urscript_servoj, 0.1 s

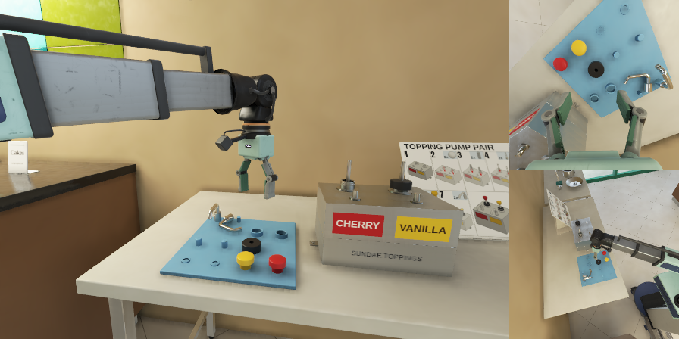R joints -57 96 116 115 0 -96 2, 422 579 942, 0 0 -100, -82 57 0, 74. Torso joints 612. Base. Camera 507 38 1100, -16 97 -19, 99 16 1
servoj([-1.0008, 1.6685, 0.116, 0.115, -0.0033, -1.6714, 0.0361])
rq_move(58)
set_torso([0.612])
set_base([0.000, 0.000, 0.0000])

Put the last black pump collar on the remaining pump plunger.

servoj([-1.0064, 1.5714, 0.111, 0.111, 0.0052, -1.5747, -0.2766])
